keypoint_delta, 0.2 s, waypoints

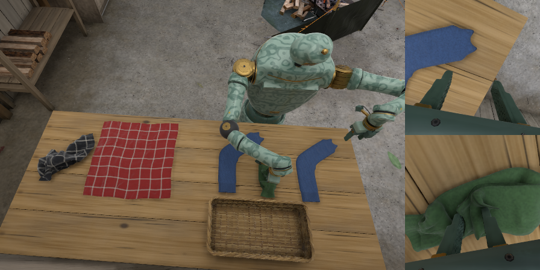R 342 1089 368, 3 99 14, 23 -14 96, 29. L 744 977 520, 0 100 -1, 100 0 10, 60. Base. Camera 1900, 1 88 48, 100 -1 0

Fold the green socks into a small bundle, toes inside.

R498499490497500491496503492 L500500500
